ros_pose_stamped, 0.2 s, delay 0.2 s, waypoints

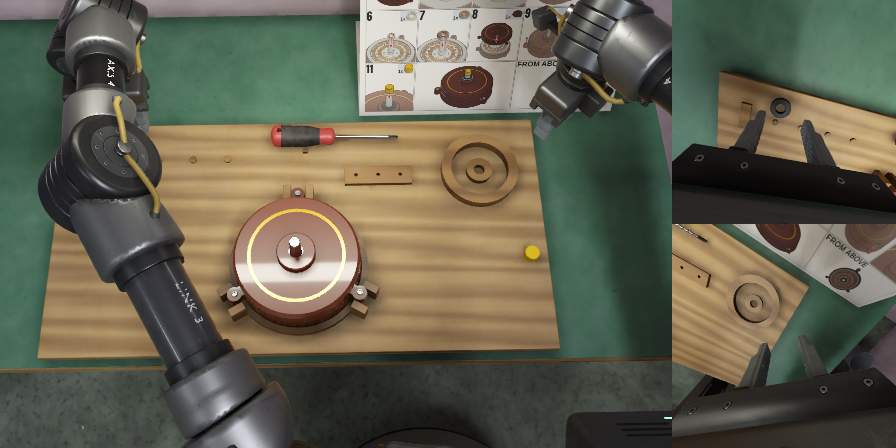R 615 -27 178, 0 0 -100, 77 -64 -1, 40. L 581 606 82, -1 0 -100, 18 -98 0, 50. Base. Camera 65 210 1088, 36 5 -93, 13 -99 0
right_pose: {position: {x: 0.6148, y: -0.0270, z: 0.1782}, orientation: {x: -0.904, y: -0.427, z: 0.001, w: 0.003}}
right_gripper: {position: 0.0399}
left_pose: {position: {x: 0.5814, y: 0.6057, z: 0.0824}, orientation: {x: -0.996, y: -0.089, z: 0.003, w: 0.002}}
left_gripper: {position: 0.0497}
base: {forward: 0.0000, left: 0.0000, turn_left: 0.000}

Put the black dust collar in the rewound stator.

right_pose: {position: {x: 0.6151, y: -0.0249, z: 0.1789}, orientation: {x: -0.904, y: -0.427, z: 0.002, w: 0.002}}
left_pose: {position: {x: 0.5803, y: 0.6084, z: 0.0816}, orientation: {x: -0.996, y: -0.091, z: 0.004, w: -0.002}}
base: {forward: -0.0003, left: 0.0000, turn_left: 0.002}
